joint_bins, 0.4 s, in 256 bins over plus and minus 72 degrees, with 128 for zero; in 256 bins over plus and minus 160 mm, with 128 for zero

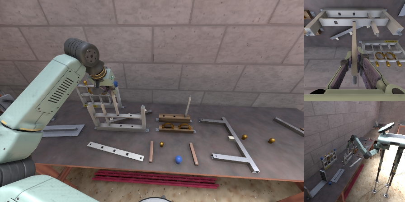R joints -83 97 52 103 88 95 157, 701 248 298, 54 2 -84, -1 100 1, 11. Torso joints 571. Base. Head 4 35. Camera 244 6 559, 82 6 -57, 7 -100 0

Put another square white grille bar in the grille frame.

127 126 130 131 129 127 127 0 128 128 128 128 128 128
